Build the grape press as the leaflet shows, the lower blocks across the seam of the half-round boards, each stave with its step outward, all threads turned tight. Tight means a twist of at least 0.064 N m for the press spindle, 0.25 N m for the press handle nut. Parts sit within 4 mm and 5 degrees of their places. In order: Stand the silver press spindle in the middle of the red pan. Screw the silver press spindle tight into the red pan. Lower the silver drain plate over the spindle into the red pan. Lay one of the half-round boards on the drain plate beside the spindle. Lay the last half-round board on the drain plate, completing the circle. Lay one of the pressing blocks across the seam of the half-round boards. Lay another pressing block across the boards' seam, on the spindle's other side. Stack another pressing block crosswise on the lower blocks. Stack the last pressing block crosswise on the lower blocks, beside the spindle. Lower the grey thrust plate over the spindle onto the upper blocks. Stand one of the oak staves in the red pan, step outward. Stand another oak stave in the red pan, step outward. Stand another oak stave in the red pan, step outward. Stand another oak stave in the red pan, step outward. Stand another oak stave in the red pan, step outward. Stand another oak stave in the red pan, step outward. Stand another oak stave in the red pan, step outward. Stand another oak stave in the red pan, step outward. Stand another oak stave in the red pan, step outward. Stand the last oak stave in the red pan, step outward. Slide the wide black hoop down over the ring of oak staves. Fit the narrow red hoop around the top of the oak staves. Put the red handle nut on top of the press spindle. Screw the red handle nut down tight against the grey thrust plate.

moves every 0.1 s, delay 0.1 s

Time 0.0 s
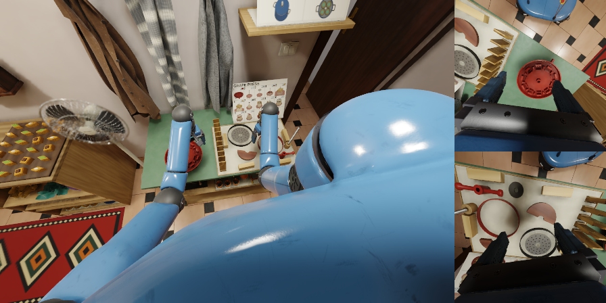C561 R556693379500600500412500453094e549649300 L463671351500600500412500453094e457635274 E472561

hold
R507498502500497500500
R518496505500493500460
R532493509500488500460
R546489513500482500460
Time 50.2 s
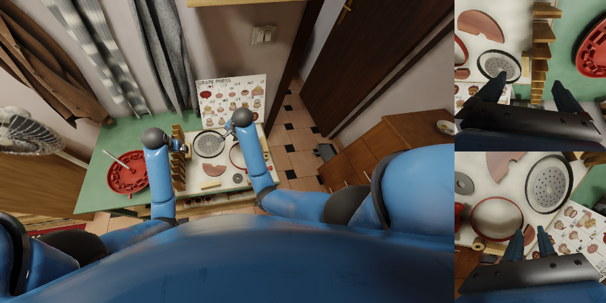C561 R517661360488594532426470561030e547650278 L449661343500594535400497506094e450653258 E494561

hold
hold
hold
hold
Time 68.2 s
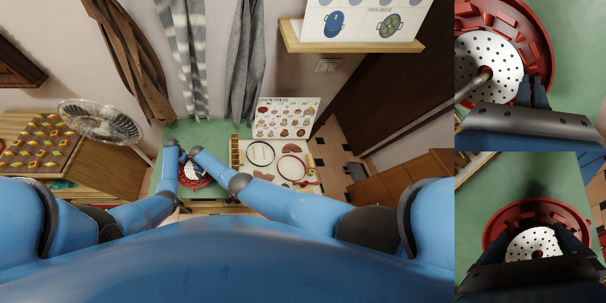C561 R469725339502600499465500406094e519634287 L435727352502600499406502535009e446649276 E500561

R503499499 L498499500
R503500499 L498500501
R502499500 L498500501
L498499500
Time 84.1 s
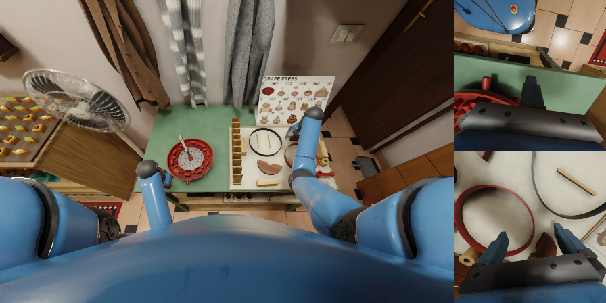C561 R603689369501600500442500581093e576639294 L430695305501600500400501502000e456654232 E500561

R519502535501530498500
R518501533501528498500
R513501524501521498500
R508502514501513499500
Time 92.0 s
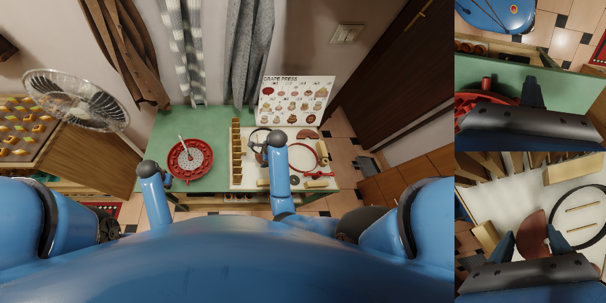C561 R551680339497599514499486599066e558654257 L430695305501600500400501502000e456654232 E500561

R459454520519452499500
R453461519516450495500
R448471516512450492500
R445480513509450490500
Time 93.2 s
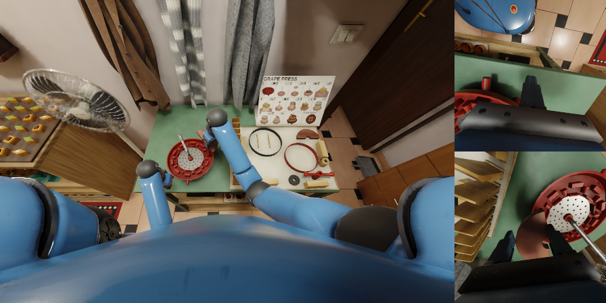C561 R485667353487598515427501432066e535643283 L430695305500600500400500502000e456654232 E500561

R454532504496455490500
R460529502496461493500
R471523500496470496500
R482516497497480498500
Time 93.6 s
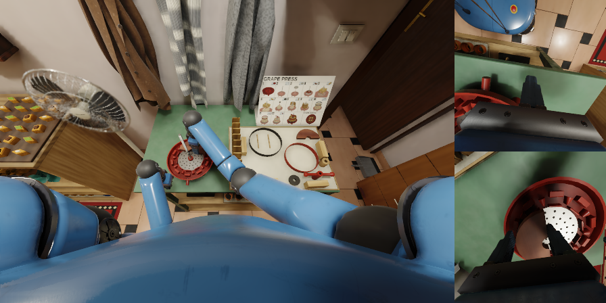C561 R466680354496600503484502401066e521632291 L430695305501600500400501502000e457654231 E500561

R492508498499491500500
R499502499
R501500500500500500500
hold
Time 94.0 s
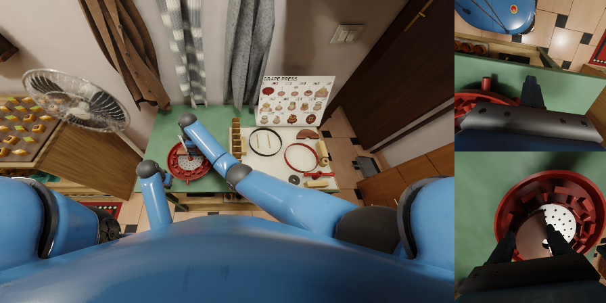C561 R462684354496600500496500400066e517628294 L430695305501600500400501502000e456654232 E500561

hold
R500505498500502501500
R500510496500503501500
R500511497
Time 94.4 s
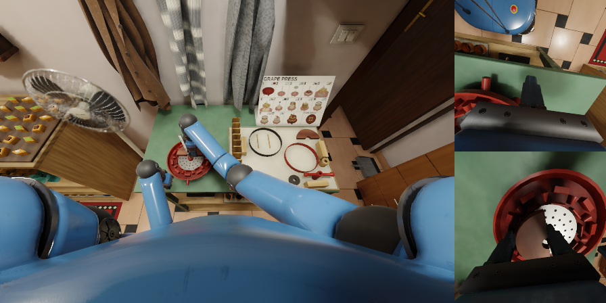C561 R462685353496600500495500400066e517628293 L430695305501600500400501502000e457654232 E500561

R500510498
R500510498499500500500
hold
hold
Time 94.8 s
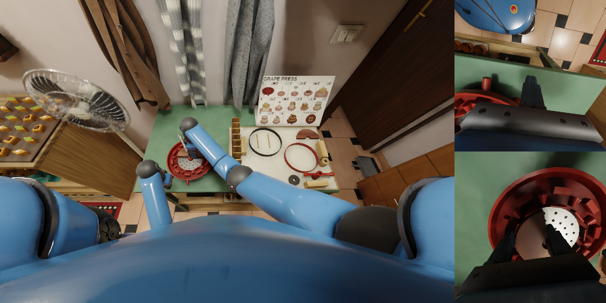C561 R462689353496600501493500400066e517629293 L430695305501600500400501502000e456654232 E500561

hold
hold
R501500500499500500510
R501500500499500500508
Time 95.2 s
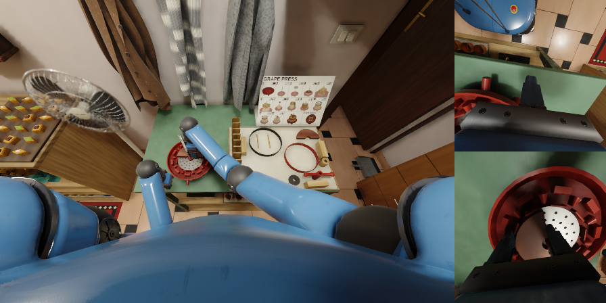C561 R462689353496600501494500400066e517629293 L430695305501600500400501502000e456654232 E500561

hold
hold
hold
hold
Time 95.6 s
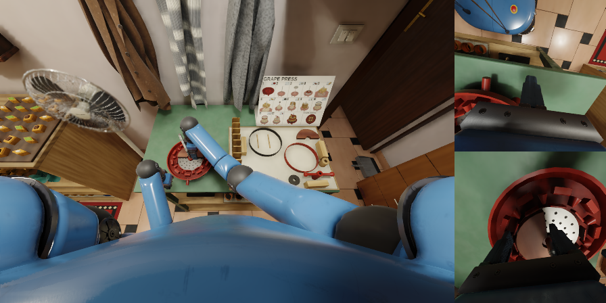C561 R462689353496600500494500400074e518629293 L430695305501600500400501502000e456654232 E500561

hold
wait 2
R502491499
R505483497501501501500
R512481494502502502500
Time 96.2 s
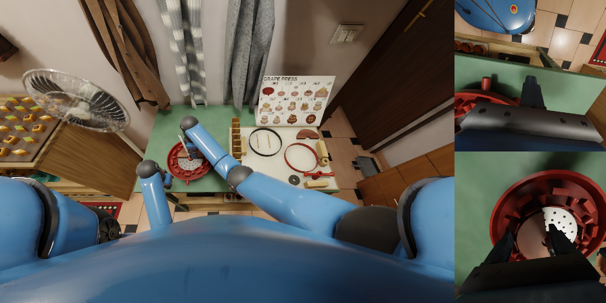C561 R463686353495600500493500400074e518629293 L430695305501600500400501502000e457654231 E500561

R521483489502502502500 L502498500500501500500
R529483484503503504500 L508492501502505500500
R535482479504505505500 L515484504504509499500
R540480474506505506500 L526476509506515498500
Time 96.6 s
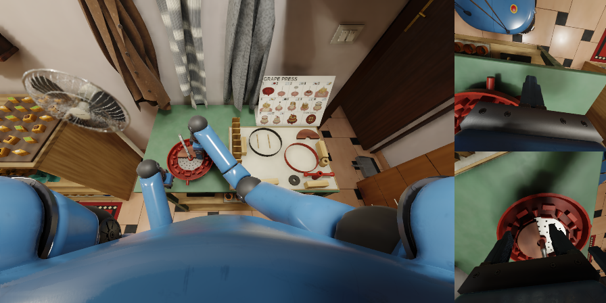C561 R473678347490599505489504401074e526638285 L433693306501600502400501507000e457653231 E500561

R541478469507505506500 L536472515508520498500
R540477465508505506500 L542476524507522499500
R538476463509504506500 L544483532505521500500
R539478462509503505500 L543489538504520500500
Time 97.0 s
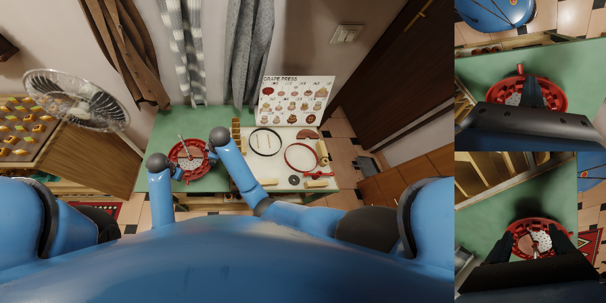C561 R490668333481596518481515403074e541650269 L449682315504599512407500536000e453654233 E500561

R541482464508503503500 L541492540504518501500
R547490468505502501500 L540489542505517502500
R552499472503501498500 L538484543506518502500
R555511477501500495500 L536479544506518502500
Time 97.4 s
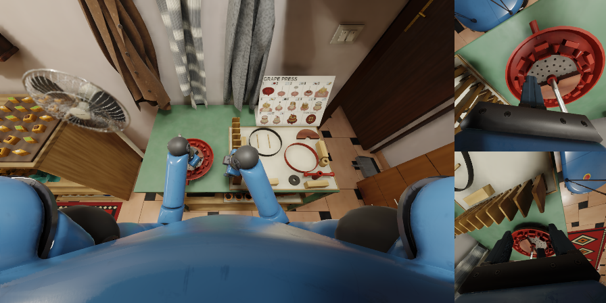C561 R510661318478593529477524406074e556655250 L467677332506598517421494561000e452655249 E500561

R555520481499499493500 L533476544507517502500
R553525480500497492500 L531474544508517502500
R550528477501496492500 L529473544508517502500
R545528475503495492500 L526473542507516502500
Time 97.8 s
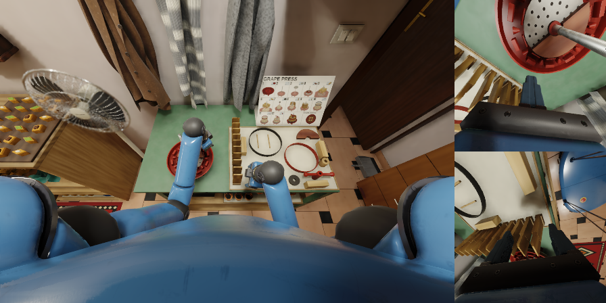C561 R531668310485595529481526405074e566653229 L480668349507597524437486576000e458652268 E500561

R539526475504495492500 L523475537506514502500
R529520479504496494500 L517481528505510502500
R519513486503497496500 L511488519504507501500
R509506493 L504495509
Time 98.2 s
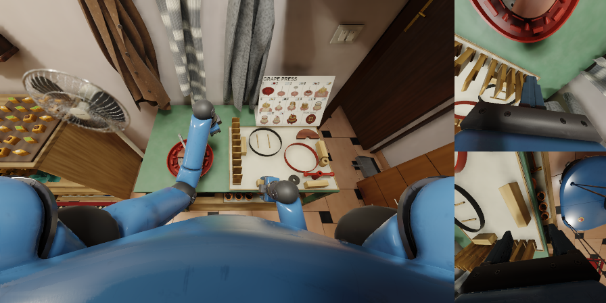C561 R548680299493594533491532406074e567645205 L491657366510595531456476587000e464646284 E500561

R503502498 L500498503
hold
L500500500
hold
B500497500
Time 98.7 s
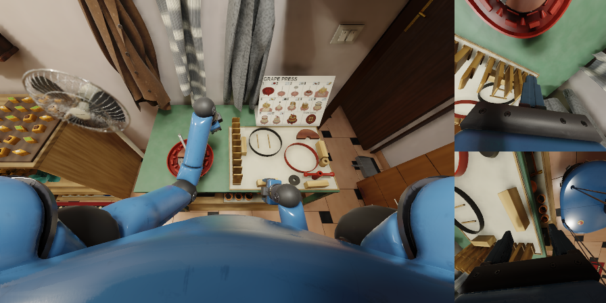C561 R550681298494594534492533406074e567643201 L491656368510594532458475587000e464645285 E500561

B500492500
B500485500
R502500500500500500500 B500479500
B500473500
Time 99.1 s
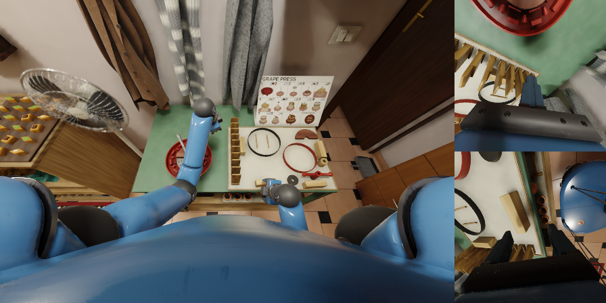C561 R551681298494594534492533406074e568643201 L492656368511594532457475587000e466645285 E500561

B500468500
B500463500
B500459501
B500455501
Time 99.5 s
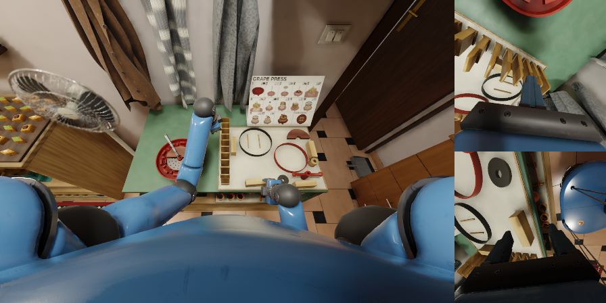C561 R550681298494594534492533406074e567643201 L491656368510594532458475587000e465645285 E500561

B500451500
B501448500
B501445500
B500442500
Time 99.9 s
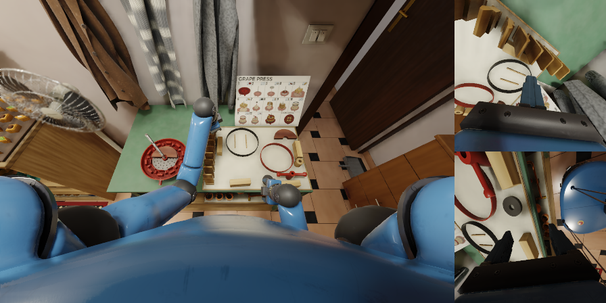C561 R550681298494594534492533406074e567643201 L491656368510594532458475587000e465645285 E500561

B500441500
B500441500
B500440500
B500440500
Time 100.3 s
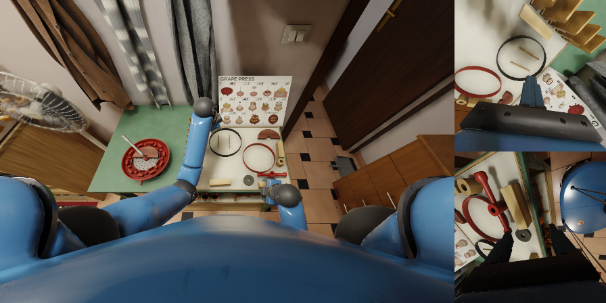C561 R550681298494594534492533406074e567643201 L491656368510594532458475587000e464645285 E500561

R500500500 B500442500
B500443500
B500446500
B500448500
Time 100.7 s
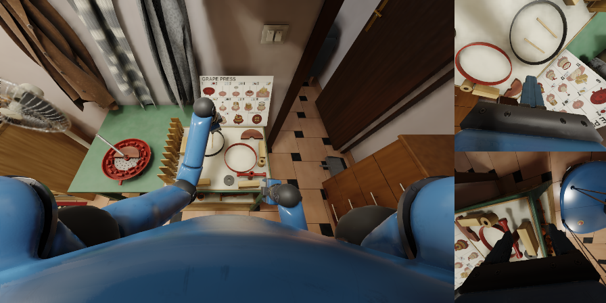C561 R550681298494594534492533406074e570643201 L491656368510594532458475587000e467645285 E500561

B500452501
B501455501
B501460500
B500464500
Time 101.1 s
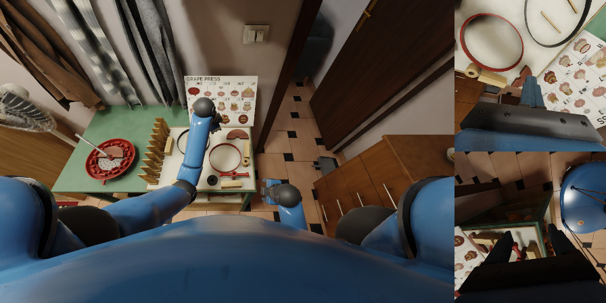C561 R550681298494594534492533406074e569643201 L491656368510594532458475587000e466645285 E500561

B500470500
B500475500
B500481500
B500487500
